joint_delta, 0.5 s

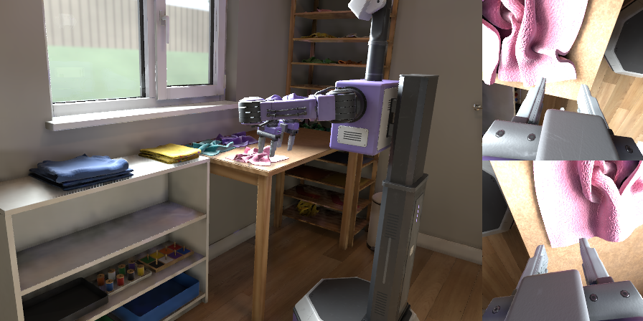R joints 70 40 103 111 -72 -114 17, 471 -109 842, 11 0 -99, 99 -2 11, 50. L joints 83 33 90 108 -70 -105 17, 462 62 843, 11 0 -99, -99 3 -11, 50. Torso joints 683. Base. Camera -434 1481 1243, 57 -78 -25, -80 -59 3

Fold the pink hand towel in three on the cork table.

R488497492491482515489500 L500486478485485523583500
